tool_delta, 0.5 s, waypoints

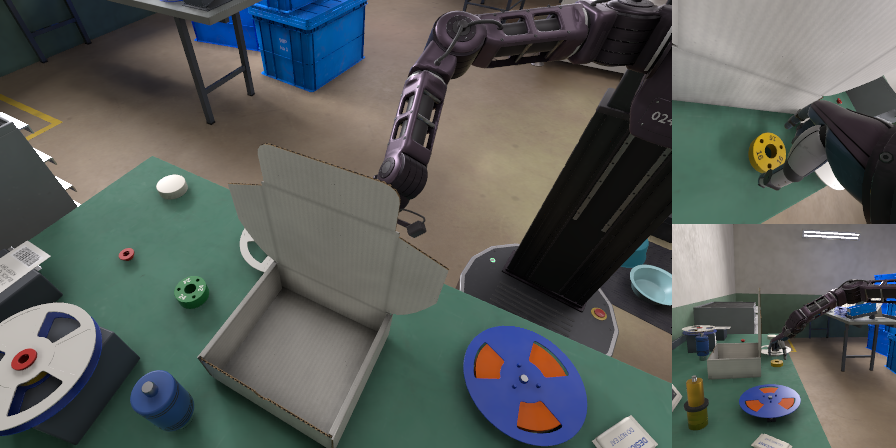R 15 570 411, 0 100 1, -94 0 -35, 49, tips 13 -3 104, 13 80 105, 5 36 62, -8 34 55, -18 33 50. Base. Camera 617, -1 74 67, 100 1 0

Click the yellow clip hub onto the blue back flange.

R497503499499501453499t500500500i500501500m500500500r500500500l500500500 B500500500
